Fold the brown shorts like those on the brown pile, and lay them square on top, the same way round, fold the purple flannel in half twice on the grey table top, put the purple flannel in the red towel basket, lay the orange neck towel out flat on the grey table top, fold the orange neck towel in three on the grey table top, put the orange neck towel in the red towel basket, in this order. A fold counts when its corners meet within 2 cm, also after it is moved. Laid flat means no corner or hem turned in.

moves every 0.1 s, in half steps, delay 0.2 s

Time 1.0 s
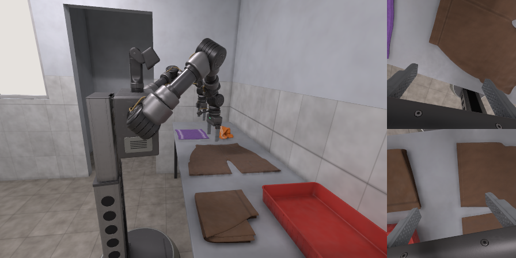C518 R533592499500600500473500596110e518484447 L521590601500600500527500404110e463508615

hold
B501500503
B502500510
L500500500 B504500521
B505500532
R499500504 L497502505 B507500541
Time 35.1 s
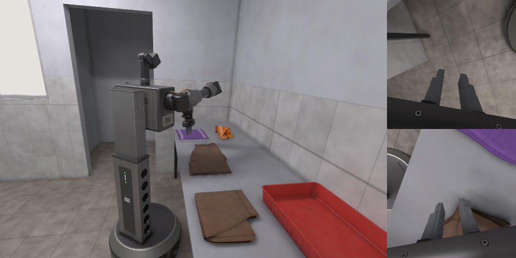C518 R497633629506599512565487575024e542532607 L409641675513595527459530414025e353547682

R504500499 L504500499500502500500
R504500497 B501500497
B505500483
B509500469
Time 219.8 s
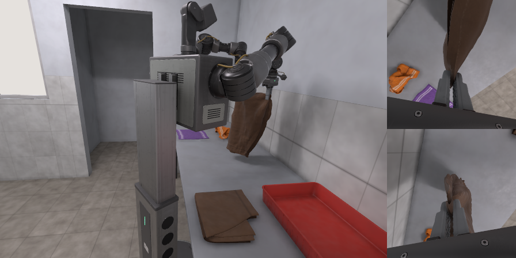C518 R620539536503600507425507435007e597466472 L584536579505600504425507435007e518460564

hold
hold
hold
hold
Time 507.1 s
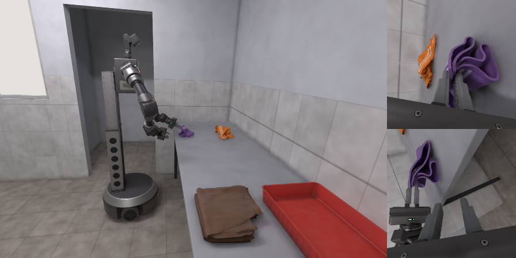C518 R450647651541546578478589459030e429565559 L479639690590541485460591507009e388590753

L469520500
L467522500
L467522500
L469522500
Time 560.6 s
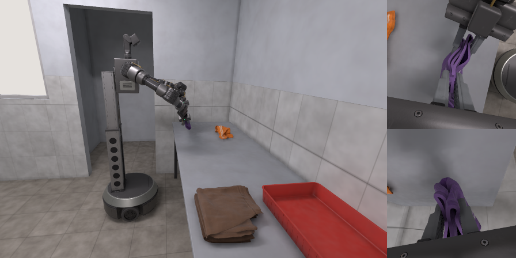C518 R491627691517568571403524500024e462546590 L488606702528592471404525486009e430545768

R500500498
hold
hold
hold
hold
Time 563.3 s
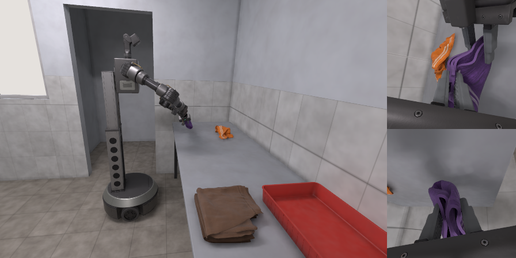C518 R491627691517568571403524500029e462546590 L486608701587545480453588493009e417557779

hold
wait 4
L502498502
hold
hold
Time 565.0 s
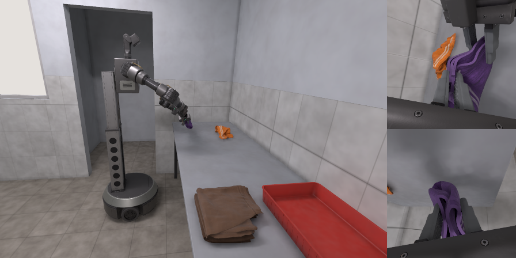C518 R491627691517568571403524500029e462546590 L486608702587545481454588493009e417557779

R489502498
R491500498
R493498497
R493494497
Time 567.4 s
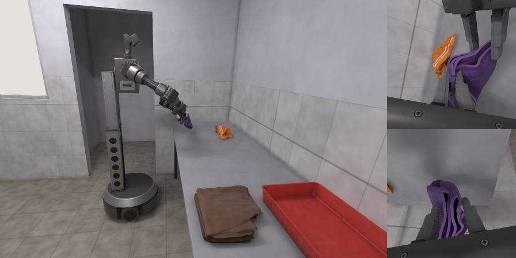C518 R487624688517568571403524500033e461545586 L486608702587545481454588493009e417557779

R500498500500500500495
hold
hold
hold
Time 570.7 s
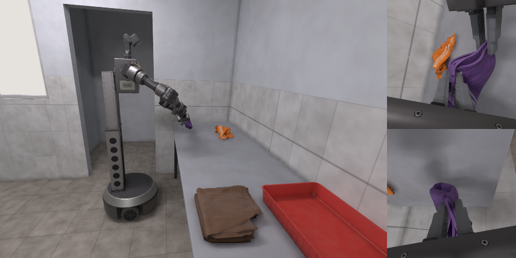C518 R488626686517568571403524500013e461546585 L486608701588544481454588493009e417557779

R500500500
hold
R500500500500500500496
hold
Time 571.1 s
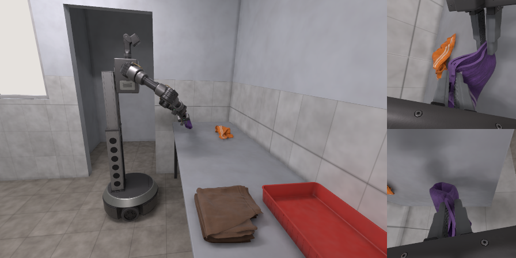C518 R488626686517568571403524500012e461546585 L486608701588544480454588493009e417557779

hold
hold
R500500498498500500495
hold
R500500500500500500495
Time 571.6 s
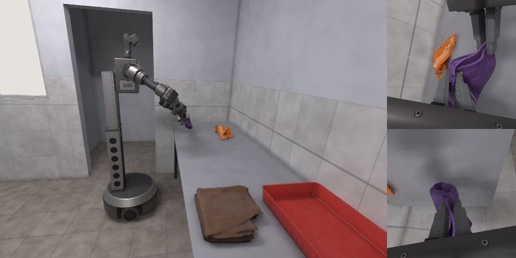C518 R488626686517568571403524500010e461546585 L486608701588544480454588493009e417557779

R498500500500500500495
hold
R500500500
hold
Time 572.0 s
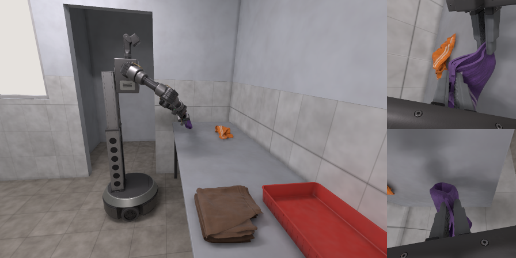C518 R488626686517568571403524500009e461546585 L486608701587544480454588493009e417557779

hold
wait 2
R500498498497500496500 L500498500498502500500
R499496494494500493500 L500500500495504503500
R500494490489502488500 L502500498489510508500
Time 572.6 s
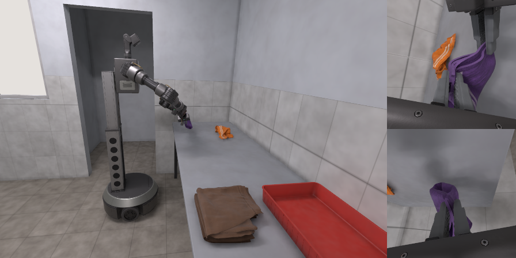C518 R488626686517569571403524500009e461546586 L486608701587544480454588493009e417557779

R501492485486502482500 L503502495486514513500
R503488483481502477500 L503502495483518518500
R502486479478504474500 L501504494480520522500
R502484477478504472500e508482500 L499506494478522525500
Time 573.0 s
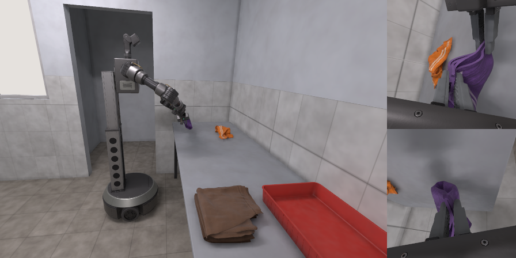C518 R488625685522571567405531499009e461544585 L486608701584547473449586491009e416556783

R500488478476504472500 L496508493478522525500
R502488479476504470500 L496508493478522525500
R500488480476504472500 L496508491478522525500
R500488478476506474500 L494508491478524521500
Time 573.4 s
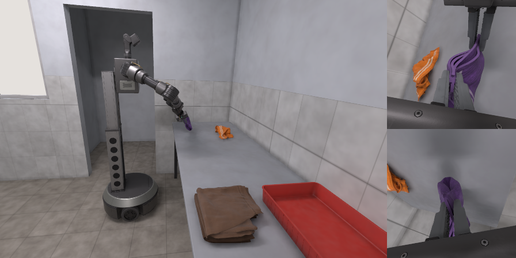C518 R489622680537575555412547495009e462541584 L487609699572554456436576488009e415551789

R500490478475510477500 L496506489478524515500
R497492476474514481500 L495508487478526504500
R496492472473520485500 L494512483477528497500
R494492473473524489500 L494520479476528491500
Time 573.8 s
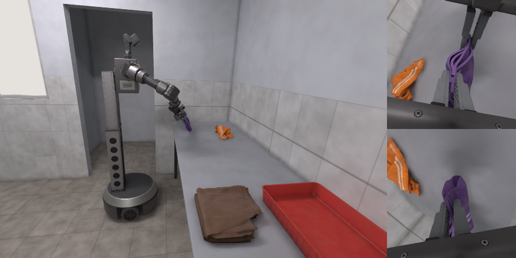C518 R489620676552575541421560490009e463541587 L486611698556554438425565488009e416549791

R495492475473524489500e494548560 L494522479477526488500
R496496480478520490500e486558562 L493520483482522491500
R497496486484514493500e481554555 L492516489487516495500
R485502507489508498500e499520574 L494512493489512496500
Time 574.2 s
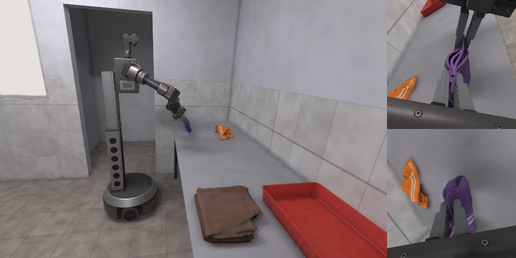C518 R488619671562576520424565490009e464545595 L485614694546541421426567492009e414554788

R476508515492506502500e535450611 L494512493491512496500
R493502495489510494500e555390642 L493514493493512493500
R507504474489512488500e538406619 L489526498502512489500
R503514477493510487500e509460584 L485536499511510484500
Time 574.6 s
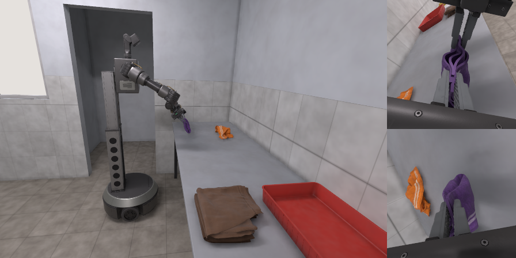C518 R485619671565575511425566489009e464548609 L484617692539533414428569493009e414557784

R485540487500506488500e488514560 L480544494516510478500
R478554490503502485500e476542544 L476548491518510476500
R476558493503502485500e470558533 L474550495520510476500
R477552497504500487500e467558521 L475548499520510478500
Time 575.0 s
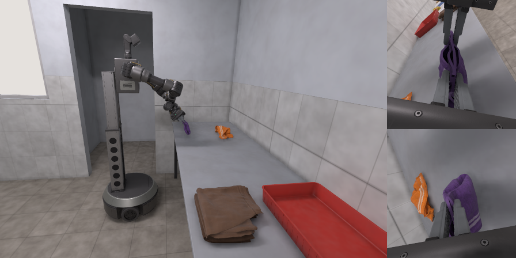C518 R485621669571571504430571491009e468537627 L481623691536533413434576501009e414560781

R475548499504500487500e464574491 L475546499518508480500
R475546497502500487500e461578471 L475542497518508480500
R474544493502502489500e463570471 L474542495518506480500
R474540491504500489500e471548486 L474540493520506480500
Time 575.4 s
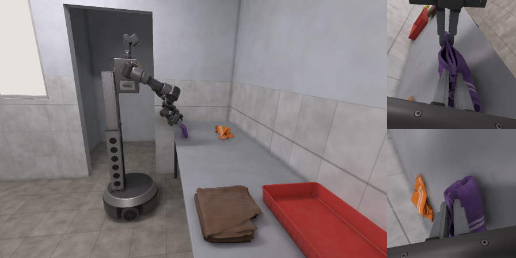C518 R480632668577564505437577493009e462549631 L477632691536538415447583515009e413562779

R472540493504500489500e474540495 L473540495518504480500
R473538497502500489500e476532501 L473538499518504480500
R473534499502500489500e477528507 L473536499515504483500
R475534497502500489500e476526513 L473536497513502485500
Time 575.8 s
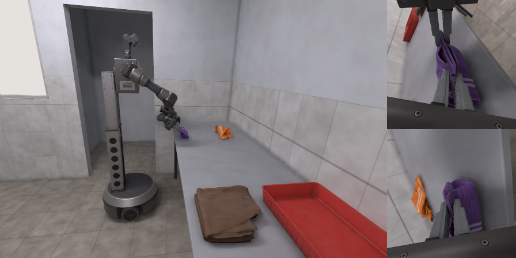C518 R475640666581558506442581494008e456560627 L472640689538544418459587527009e412564777

R474532495502500489500 L474534495510502488500
R474532495502500491500 L474532495510502488500
R475528497502500491500 L477528497509500486500
R477526497502500489500 L477526498507500486500
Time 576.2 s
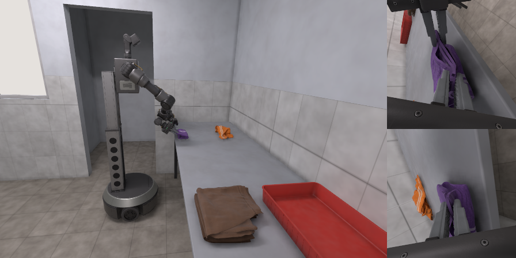C518 R470647666585552506448585495008e451565629 L466647689541546422468588535009e410568776

R477522497 L477522498506500491500
R477518497 L477518497
R481514496 L479514496
R483512497 L483512497
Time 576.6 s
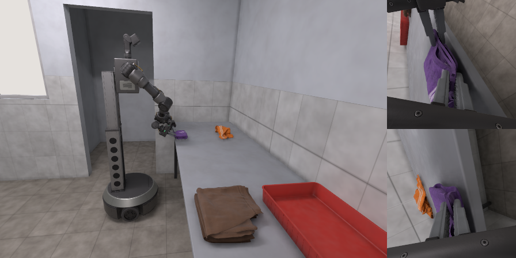C518 R465652665588547507453588497008e446570632 L462653688545547424476588540009e406572774

R489508498500500498500 L490508500
R494504499 L494504501
L496502501
hold
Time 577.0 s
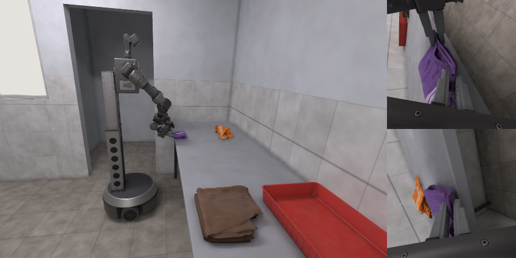C518 R462655665588547507453588497008e443573632 L459655688545547424476588540009e405573774

hold
hold
R498500500500500500510 L500502500500500500510
R498502500500500500526 L500502500500500498525
L498502500
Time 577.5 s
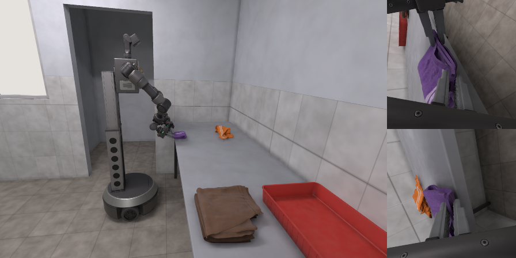C518 R462655665588547507453588497008e443573632 L458655688545547424476588540009e404574774

R500502498500500500533 L498502498502502500540
R500504498 L498504498
L500504498500500500500
R498502500
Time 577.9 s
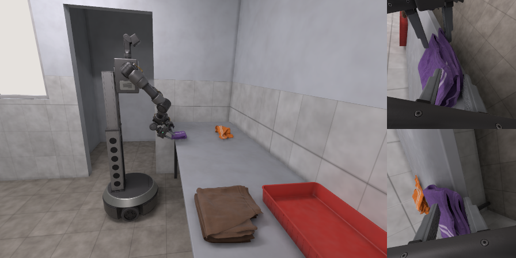C518 R462655665588547507453588497047e443573633 L458656688545547424476588540041e404574774

R498500500
hold
hold
R498500498 L496500503
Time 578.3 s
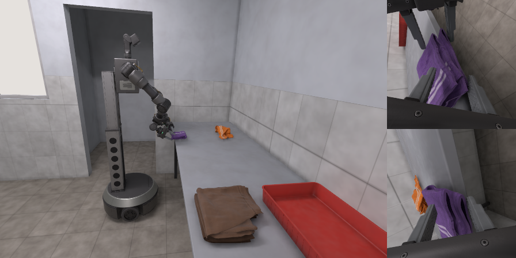C518 R461656665588547507453588497052e443573633 L458656688545547424476588540052e404574773

R492500500 L491500506500498500500
R483500497500498500500 L480500510500494500500
R477500497 L472500512500492500500
R473498495500496498500e484518489 L466498515500490500500e480504522
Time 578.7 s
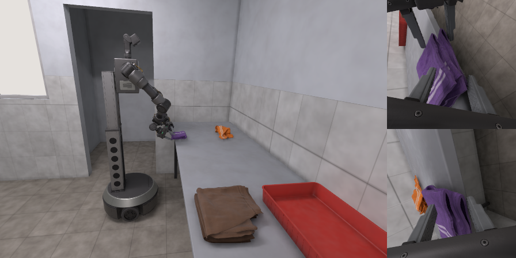C518 R460656664588547507453588496052e442573633 L457656688546547424476588540052e403574774

R471498498500496498500 L468498515500486500500
R473500497500494500500 L469500510500482500500
R479500496500494500500 L475502505500478500500
R481500496500492500500 L480500500500472500500
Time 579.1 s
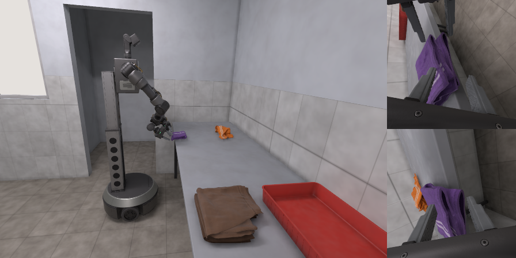C518 R455656664588547509454588495052e440576631 L451656691552547428473588538052e399575778

R481500496500492500500 L482498500500468500500
R483500495500490500500 L482498502500466500500
R483500495500490500500 L482500502500466498500
R485500497500490500500 L484500499500466498500
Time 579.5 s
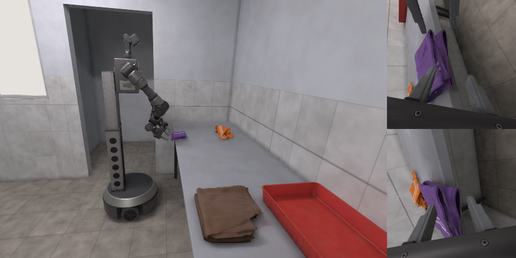C518 R451656663587547514454588493052e439577629 L447656691564547439466588533052e392580778

R487498496500492500500 L485500499500464500500
R491498496500492500500 L489498498500464500500e463532459
R493498493500492500500 L489498498500466500500e466530454
R495500495500490500500 L493498497500468500500e470526453
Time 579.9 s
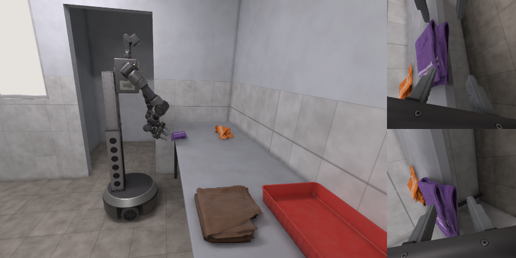C518 R449656662586547519454588490052e439577629 L444656691576547456459588524052e383586774

R495500497500492500500 L495500497500472500500
R498498498500494500500 L497500496500480500500
L498500498500486500500
hold
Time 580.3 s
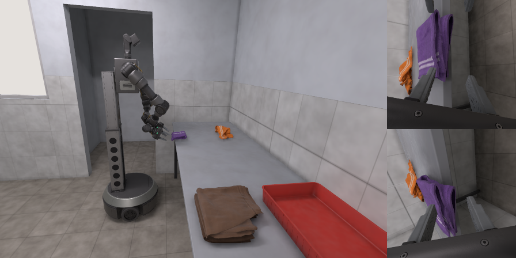C518 R448656661585547524455588487052e440576630 L442656691583547472455588515052e377592765

hold
hold
hold
hold
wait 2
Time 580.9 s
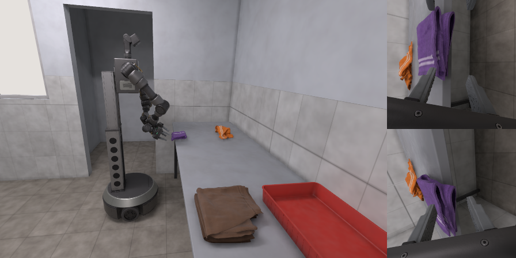C518 R448655661585547525455588487052e440576630 L442656691585547475455588513052e375593762

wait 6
R504500497500498500500
R507498494500494500492
R513496491500490500500e508492509
R516496491500488498484e504494509
R522496489502484498500e497502507
R519494492502486498500e494506501
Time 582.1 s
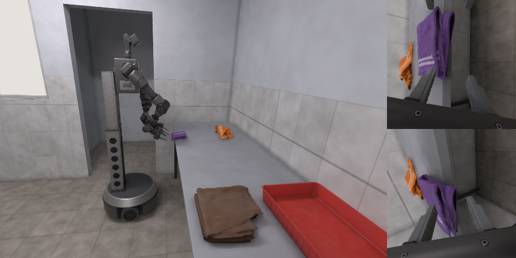C518 R449655660584547528455588485044e441575631 L442656691585547475455588513052e375593762

hold
hold
hold
R502500500500504500500
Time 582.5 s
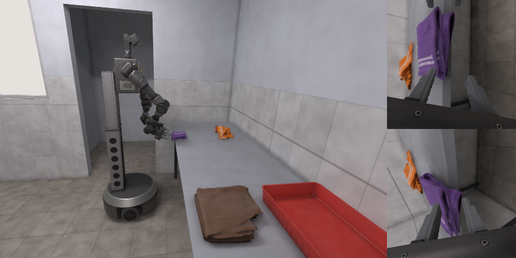C518 R452654659582546535458589482036e441575632 L442656691585547475455588513052e375593762

R504500501498508500500
R507500503498516500500e505498495
R509502504498522500500
R514502507500528502500e504500487
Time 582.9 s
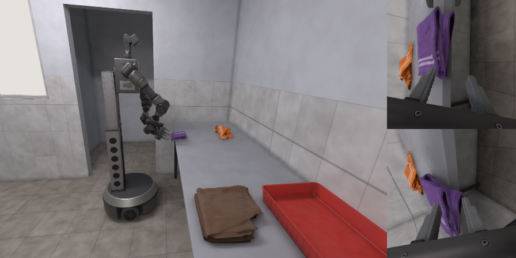C518 R452654659583546533457589483036e441575631 L442656691585547475455588513052e375593762

R518502507500530502500e503502485
R522500506500524502500e507498493
R523502503500514500500e507492503
R524502505
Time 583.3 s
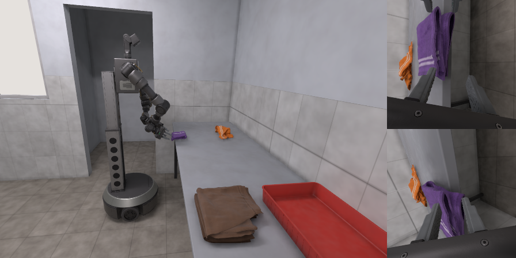C518 R455654660587547518454589490036e441576629 L442656691585547475455588513052e375593762

R524500507
R526500505
R523500503
R517500503
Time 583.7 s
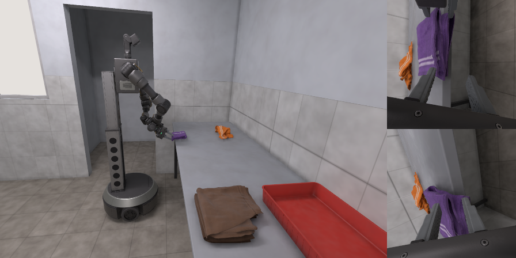C518 R459655661588546513454589493036e443574631 L442656691585547475455588513052e375593762

R511500502
hold
R502500500
hold
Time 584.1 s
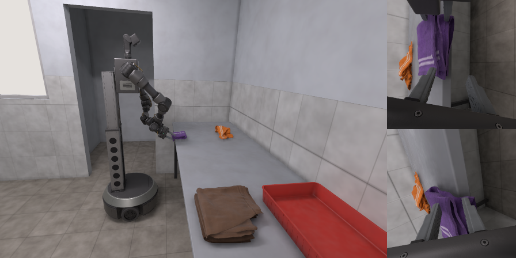C518 R463655662588546513454589493036e444571634 L442656691585547475455588513052e375593762

hold
hold
R500500500500500500493
hold
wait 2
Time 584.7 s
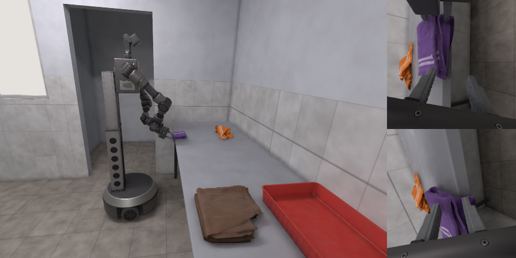C518 R463655662588547513454588493034e445571634 L442656691585547475455588513052e375593762

R500500502500500500493
hold
hold
hold
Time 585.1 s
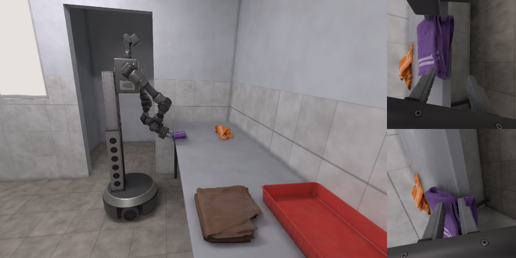C518 R463655662588547513454588493022e444571635 L442656691585547475455588513052e375593762

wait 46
R502500500500500500492
hold
hold
hold
R500498500500500500495
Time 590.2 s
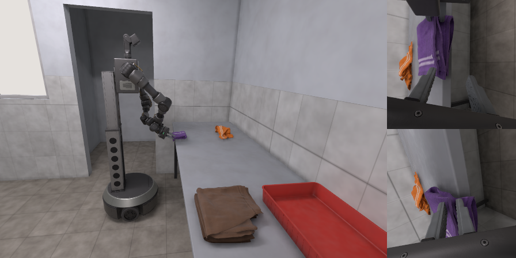C518 R464655662588547513454588493014e445571635 L442656691585547475455588513052e375593762

hold
R502500500500500500497
hold
hold
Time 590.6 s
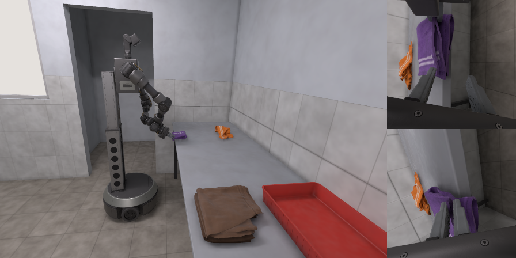C518 R464655662588547513454588493008e445571635 L442656691585547475455588513052e375593762

hold
hold
R500500500500500500490
hold
hold
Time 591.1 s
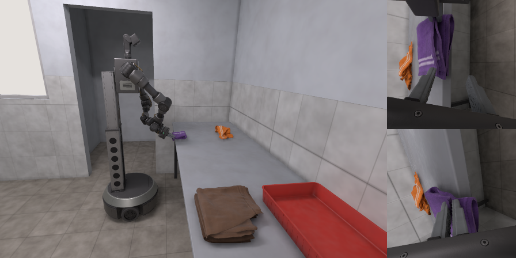C518 R464655662588547513454588493005e445571635 L442656691585547475455588513052e375593762

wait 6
R500496500
R500494500
R500490500
R500486500
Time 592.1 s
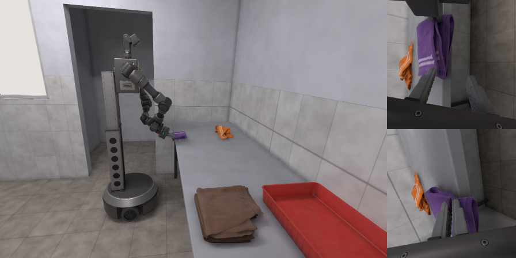C518 R464655662587547513454588493005e445570635 L442656691585547475455588513052e375593762

R500484500
R498486502
R497492505
R493496504
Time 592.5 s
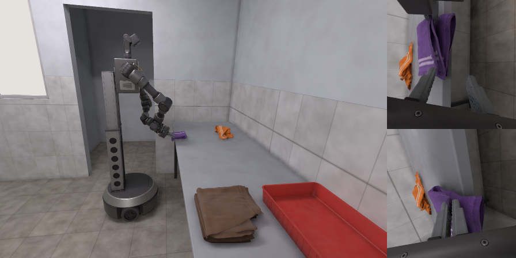C518 R464652662587547513454588493005e446570632 L442656691585547475455588513052e375593762

R489500504
R485500505
R483502506
R482502504
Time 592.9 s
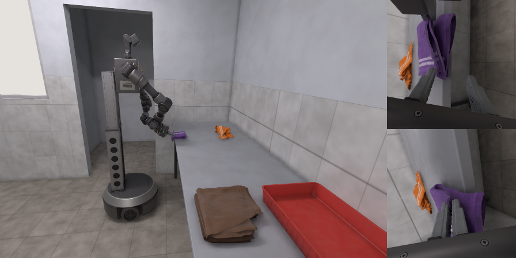C518 R463651663587547513454588493005e446571630 L442656691585547475455588513052e375593762

R487504505
R490508502
R494510501
R498512498
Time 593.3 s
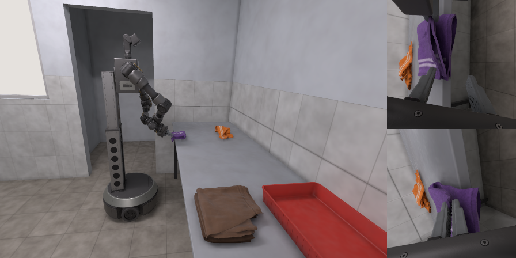C518 R460652664587547513454588493005e444573629 L442656691585547475455588513052e375593762

R500510500
R500508500
hold
hold
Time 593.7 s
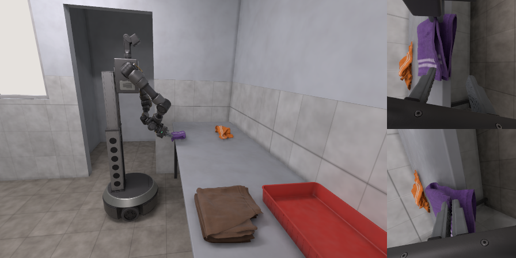C518 R459654664588547513454588493005e443573632 L442656691585547475455588513052e375593762

hold
R498502498500500500510
R496506499500500500519
R496508499
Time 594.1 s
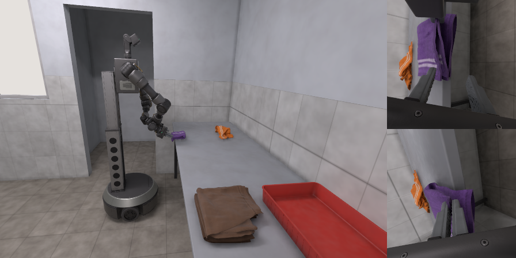C518 R459655664587547513454588493005e443573632 L442656691585547475455588513052e375593762

R496506501
R498504500
hold
hold
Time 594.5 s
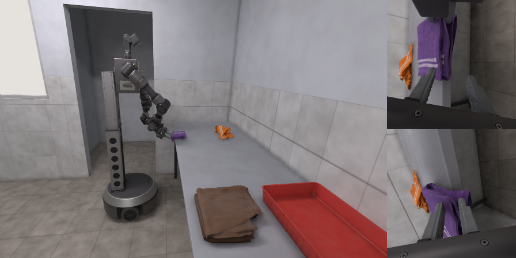C518 R458656664587547513454588493024e442574633 L442656691585547475455588513052e375593762

hold
R498500500
R496500499
R491500498
R487500496
R483500497
